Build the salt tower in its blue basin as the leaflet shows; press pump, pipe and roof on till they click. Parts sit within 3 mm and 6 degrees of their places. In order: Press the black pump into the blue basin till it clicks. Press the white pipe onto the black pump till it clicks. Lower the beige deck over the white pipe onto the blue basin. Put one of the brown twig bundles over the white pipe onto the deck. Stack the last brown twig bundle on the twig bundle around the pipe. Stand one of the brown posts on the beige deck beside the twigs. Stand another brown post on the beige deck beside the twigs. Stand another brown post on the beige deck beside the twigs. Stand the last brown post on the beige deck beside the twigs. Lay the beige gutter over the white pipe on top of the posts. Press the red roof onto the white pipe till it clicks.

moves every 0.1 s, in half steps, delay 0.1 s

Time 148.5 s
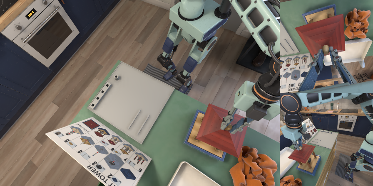C568 R566641270485593468589498455021e552577377

R501510502
R500510500
hold
R499506498
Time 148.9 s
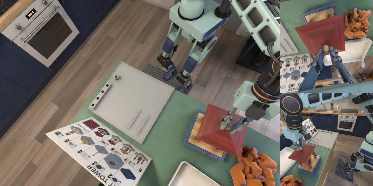C568 R566642270485593467589498455021e552576377

R500504500
hold
hold
R500504500500500500519
hold
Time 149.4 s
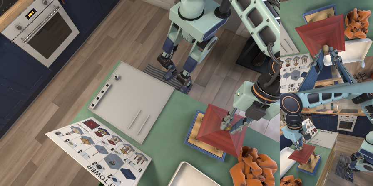C568 R566642270485593467589498455021e552576377

hold
hold
hold
hold
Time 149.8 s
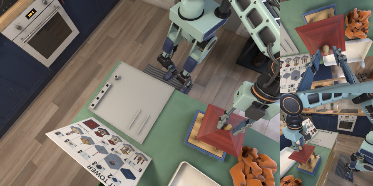C568 R566642270485593467589498455040e552576377

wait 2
R502484506
R507464512
R514440525
R521430537
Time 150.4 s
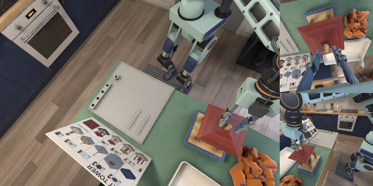C568 R567637272485593467589498455040e552575379

R526432550e502466538
R529438558
R525450555
R525458548
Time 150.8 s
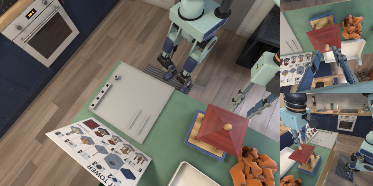C568 R572623283485593467589498455040e553567387

R517470534
R513480523
R507492512
hold
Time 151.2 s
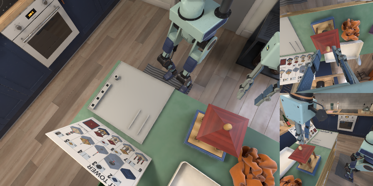C568 R576617290485593467589498455040e554563394

hold
hold
hold
hold
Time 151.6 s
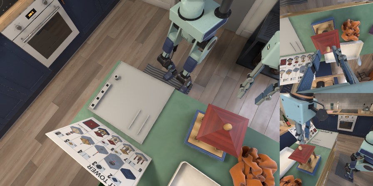C568 R576617290485593467589498455040e554562394

hold
hold
hold
hold
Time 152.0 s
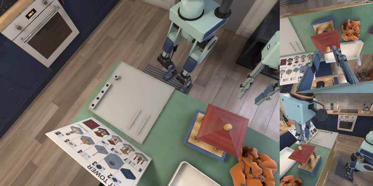C568 R576617290485593467589498455040e554562394

hold
hold
hold
hold
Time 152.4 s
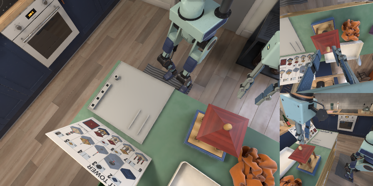C568 R576617290485593467589498455040e554562394

done
